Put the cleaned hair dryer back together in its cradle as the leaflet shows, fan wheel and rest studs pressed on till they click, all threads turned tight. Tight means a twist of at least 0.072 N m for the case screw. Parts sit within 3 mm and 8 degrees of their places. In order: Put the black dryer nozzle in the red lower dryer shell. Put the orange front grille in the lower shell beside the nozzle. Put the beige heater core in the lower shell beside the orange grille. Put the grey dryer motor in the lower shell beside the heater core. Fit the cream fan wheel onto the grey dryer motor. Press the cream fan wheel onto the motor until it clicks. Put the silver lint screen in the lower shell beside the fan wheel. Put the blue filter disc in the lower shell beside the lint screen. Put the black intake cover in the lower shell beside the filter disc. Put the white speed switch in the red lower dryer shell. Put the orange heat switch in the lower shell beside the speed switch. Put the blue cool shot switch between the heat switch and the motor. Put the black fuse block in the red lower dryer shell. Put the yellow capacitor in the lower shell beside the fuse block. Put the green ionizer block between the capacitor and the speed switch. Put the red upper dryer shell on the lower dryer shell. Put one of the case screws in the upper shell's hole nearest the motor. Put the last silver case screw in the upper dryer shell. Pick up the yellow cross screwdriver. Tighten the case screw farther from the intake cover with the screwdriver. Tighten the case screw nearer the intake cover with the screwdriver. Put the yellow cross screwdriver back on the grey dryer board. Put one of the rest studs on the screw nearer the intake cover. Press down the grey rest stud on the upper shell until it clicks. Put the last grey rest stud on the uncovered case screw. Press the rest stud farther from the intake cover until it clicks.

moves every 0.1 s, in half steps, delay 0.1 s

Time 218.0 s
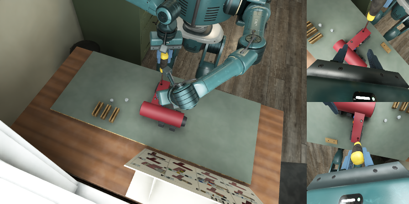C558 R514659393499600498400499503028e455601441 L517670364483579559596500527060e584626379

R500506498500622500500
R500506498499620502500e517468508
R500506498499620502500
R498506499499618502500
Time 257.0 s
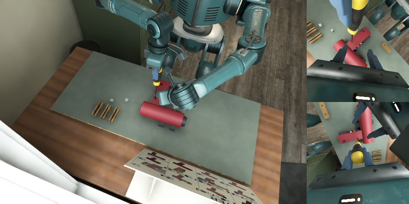C558 R507655373500600499478499402028e460614431 L517670364483579559596500527060e584626379

R502500500500380500500
R500500500500382500500
R500500500500384500500
R500500500500384500500e500502500
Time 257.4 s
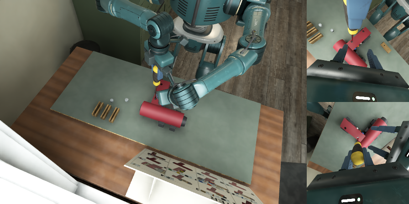C558 R508655373500600500560500420028e461616430 L517670364483579559596500527060e584626379

R500500500500388500500
R500498500500430500500
R500500500500474500500
R500500498500496500500
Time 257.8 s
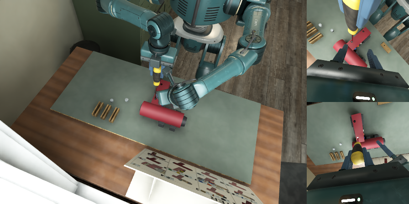C558 R508655373500600500596501471028e461617430 L517670364483579559596500527060e584626379

hold
hold
hold
R500506502
R500514502
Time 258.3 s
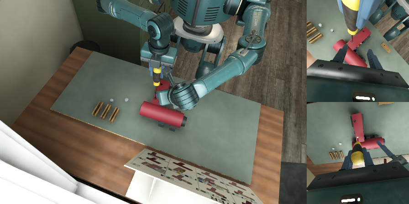C558 R508655373500600500596501471028e461617430 L517670364483579559596500527060e584626379

R500520502
R500518500
R500510500500508500500
R500506500500526500500
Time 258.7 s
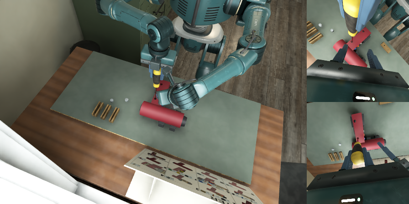C558 R508658373499600500596501471029e460619430 L517670364483579559596500527060e584626379

R498506500500562500500
R498506500500596500500
R498506500500616500500
R500506500500620500500
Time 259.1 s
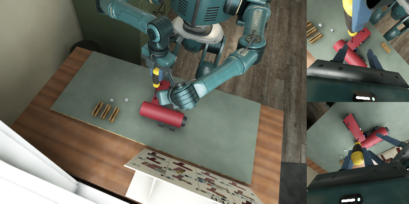C558 R507658373500600500569500428028e460618430 L517670364483579559596500527060e584626379

R500506500500620500500
R500506500500618500500
R498506500500620500500
R498506500500618500500e499486504
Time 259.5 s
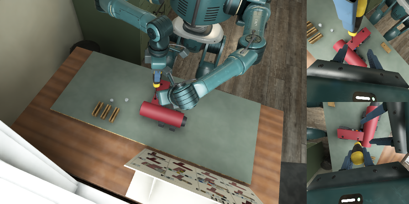C558 R507658373500600499490499400028e460617431 L517670364483579559596500527060e584626379

R500506500500620500500
R500506500500620500500
R500506500500620500500
R500506500500620500500
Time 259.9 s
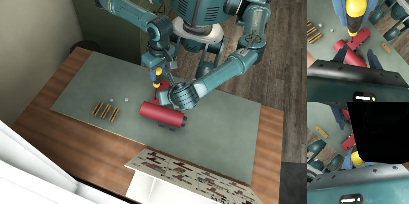C558 R507658374499600498418499443028e459614432 L517670364483579559596500527060e584626379

R500506500500618500500
R500506500500620500500
R500506500500620500500
R500506500500620500500e505482503
